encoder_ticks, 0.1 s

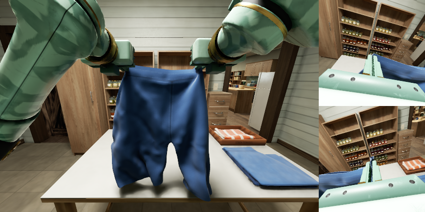R joints 160 34 -103 106 -142 84 55, 584 -135 523, 99 1 -17, 1 -100 -1, 6. L joints 117 22 -48 105 80 -128 -82, 585 115 518, 98 -4 -18, -4 -100 1, 3. Torso joints 218. Base. Head 0 14. Camera 214 0 481, 97 0 -25, 0 -100 0
3869,2438,876,3253,434,3005,2672,6,3383,2298,1498,3243,2961,593,1117,3,218,0,0,2048,2047,2210

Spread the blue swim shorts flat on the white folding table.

3885,2442,877,3271,442,3027,2670,4,3398,2302,1494,3258,3005,553,1159,0,218,0,0,2048,2047,2211
